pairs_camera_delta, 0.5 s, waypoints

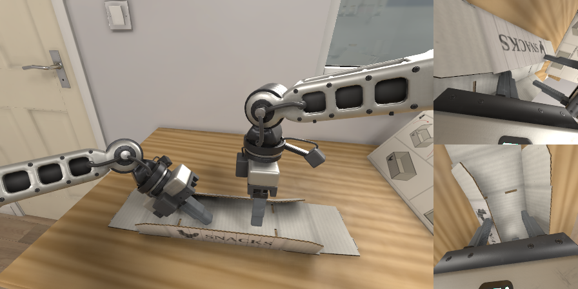R 80 124 417, -1 89 46, -13 45 -88, 65. L -23 156 438, 71 64 28, 69 -58 -43, 0. Base. Camera 1143, 0 -88 -48

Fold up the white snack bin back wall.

R: position x=+0 y=+9 z=+3 rotation rx=-1.5 ry=-0.3 rz=+0.0 grip=-1 | L: position x=+0 y=+16 z=+13 rotation rx=-0.1 ry=-1.3 rz=+1.2 | base forward=+0 left=+0 turn_left=+0.0
